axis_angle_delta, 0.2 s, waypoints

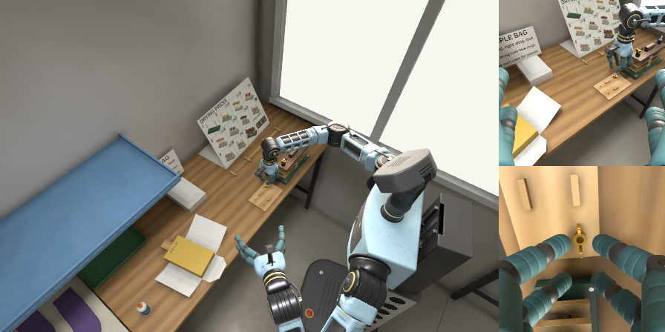R 534 -203 74, 3 0 -100, 95 -31 3, 16, tips 19 -16 131, 19 16 131, -19 16 131, -19 -17 131. L 394 238 403, 58 -75 -32, -79 -61 -1, 112, tips 19 66 131, 19 -66 131, -19 -66 131, -19 66 131. Base. Camera 260 596 1231, 26 -56 -78, -92 -40 -1

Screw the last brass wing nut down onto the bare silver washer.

right position: 0.0 0.0 -1.9; rotation: 0.02 0.34 0.94 4.4; gripper: 1.7; thumb: 0.0 0.0 0.0; index: 0.0 0.1 0.0; middle: 0.0 0.0 0.0; ring: 0.0 0.0 0.0
left position: 0.0 0.0 0.0
base: 0.0 0.0 0.0
